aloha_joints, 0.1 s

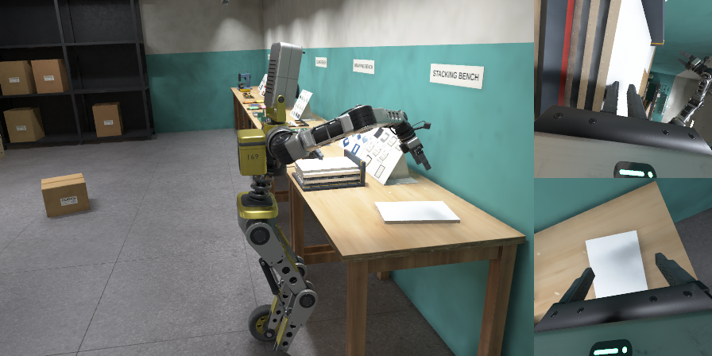R joints 117 26 -119 82 -92 68 -117, 607 -176 230, 48 -15 -86, -16 -98 8, 107. L joints -16 59 34 74 120 -98 -9, 341 476 110, 37 -81 -46, 1 -49 87, 16. Torso joints 402. Base. Camera -163 -1706 700, 9 95 -30, 99 -10 -4
[-0.284, 1.024, 0.596, 1.300, 2.097, -1.703, -0.163, 0.14, 2.049, 0.461, -2.073, 1.424, -1.614, 1.179, -2.048, 0.97, 0.402, 0.000, 0.000, 0.000]

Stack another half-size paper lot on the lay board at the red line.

[-0.323, 1.033, 0.635, 1.364, 2.050, -1.669, -0.138, 0.29, 2.050, 0.463, -2.072, 1.424, -1.612, 1.181, -2.050, 0.97, 0.402, 0.000, 0.000, 0.000]
